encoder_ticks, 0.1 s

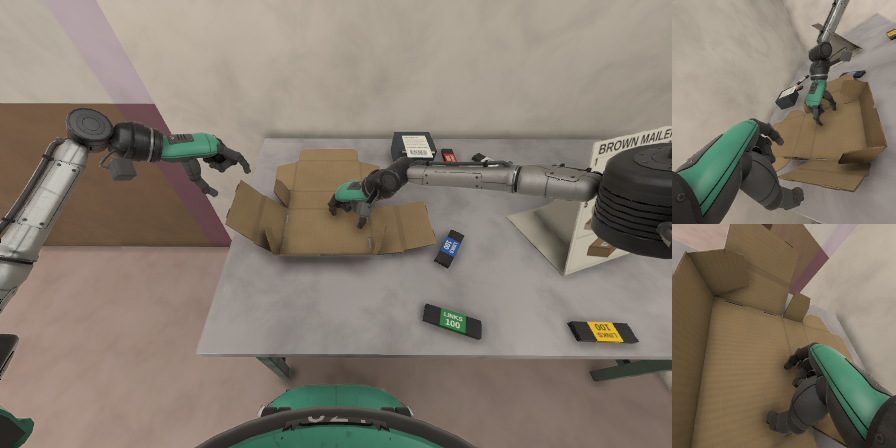R joints 85 28 -109 77 92 -27 -9, 556 -28 796, 0 0 -100, 56 83 1, 45, tips 13 7 123, 15 89 125, 6 44 75, -10 40 66, -22 39 60. L joints 32 45 -12 95 87 -71 -42, 533 232 953, 12 -27 -96, -53 80 -29, 47, tips 15 -5 124, 15 -89 124, 6 -44 74, -10 -40 66, -21 -39 60. Torso joints 270. Base. Head 0 46. Camera 119 1 1318, 62 0 -78, 0 -100 0
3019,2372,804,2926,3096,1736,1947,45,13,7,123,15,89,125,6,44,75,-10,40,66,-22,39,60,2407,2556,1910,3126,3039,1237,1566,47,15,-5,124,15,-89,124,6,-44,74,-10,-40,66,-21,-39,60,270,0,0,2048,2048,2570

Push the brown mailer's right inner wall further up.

3005,2369,804,2914,3101,1744,1933,30,14,11,124,15,88,124,6,44,75,-10,40,66,-21,39,60,2525,2508,1788,3136,2934,1190,1668,46,16,-4,124,15,-89,124,6,-44,74,-10,-40,65,-21,-39,60,269,0,0,2048,2048,2570
